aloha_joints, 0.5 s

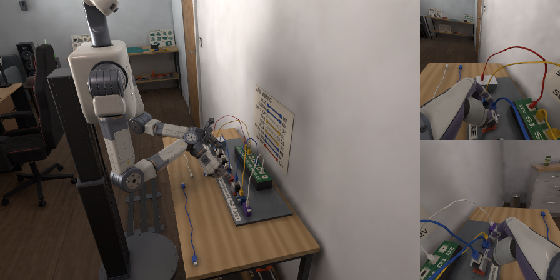R joints -2 10 -35 103 -48 -87 140, 486 -189 133, 70 0 -71, 0 -100 0, 4, tips 14 34 124, 15 61 125, 6 45 62, -10 43 56, -22 41 51. L joints 8 -1 -38 85 -51 -89 148, 524 122 109, 71 3 -71, 6 -100 2, 5, tips 14 -33 124, 16 -59 126, 7 -45 63, -10 -43 56, -22 -42 51. Torso joints 886. Base. Camera 214 -1157 850, 18 86 -48, 97 -22 -4
[0.132, -0.014, -0.669, 1.482, -0.883, -1.558, 2.579, 0.05, 0.014, -0.033, 0.124, 0.016, -0.059, 0.126, 0.007, -0.045, 0.063, -0.010, -0.043, 0.056, -0.022, -0.042, 0.051, -0.027, 0.170, -0.603, 1.791, -0.831, -1.521, 2.439, 0.04, 0.014, 0.034, 0.124, 0.015, 0.061, 0.125, 0.006, 0.045, 0.062, -0.010, 0.043, 0.056, -0.022, 0.041, 0.051, 0.886, 0.000, 0.000, 0.000]

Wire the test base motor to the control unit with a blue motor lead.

[0.131, -0.015, -0.668, 1.464, -0.884, -1.546, 2.591, 0.00, 0.017, -0.046, 0.120, 0.018, -0.048, 0.122, 0.007, -0.044, 0.063, -0.010, -0.043, 0.056, -0.022, -0.041, 0.051, -0.026, 0.169, -0.604, 1.791, -0.831, -1.522, 2.439, 0.00, 0.016, 0.045, 0.121, 0.017, 0.049, 0.121, 0.006, 0.045, 0.062, -0.010, 0.043, 0.056, -0.021, 0.041, 0.052, 0.886, 0.000, 0.000, 0.000]
